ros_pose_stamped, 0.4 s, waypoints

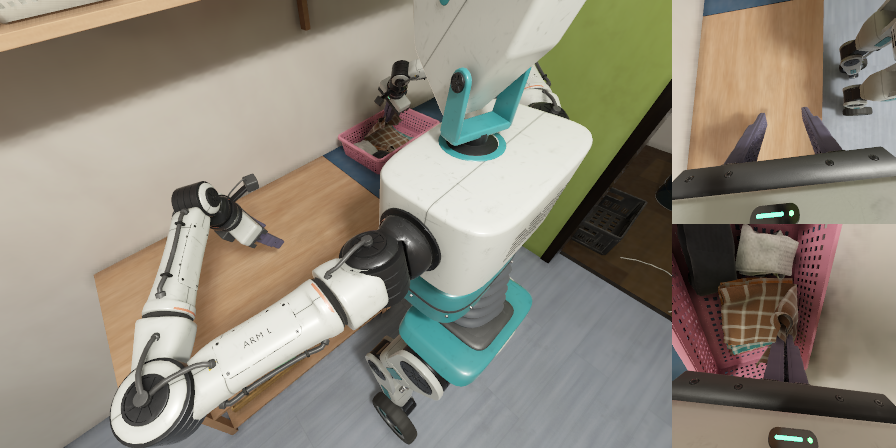R 630 -435 126, 43 -27 -86, 88 -11 47, 3. L 390 270 201, 18 -43 -89, -98 -10 -15, 61. Base. Camera -118 419 773, 54 -38 -75, -66 -75 -9
right_pose: {position: {x: 0.6299, y: -0.4352, z: 0.1262}, orientation: {x: 0.739, y: 0.620, z: 0.079, w: 0.250}}
right_gripper: {position: 0.0026}
left_pose: {position: {x: 0.3896, y: 0.2705, z: 0.2005}, orientation: {x: 0.710, y: -0.663, z: 0.218, w: 0.096}}
left_gripper: {position: 0.0607}
base: {forward: 0.0000, left: 0.0000, turn_left: 0.000}

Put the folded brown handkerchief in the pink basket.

right_pose: {position: {x: 0.6064, y: -0.4294, z: 0.1051}, orientation: {x: 0.745, y: 0.609, z: 0.098, w: 0.254}}
right_gripper: {position: 0.0057}
left_pose: {position: {x: 0.3898, y: 0.2703, z: 0.2008}, orientation: {x: 0.710, y: -0.663, z: 0.218, w: 0.096}}
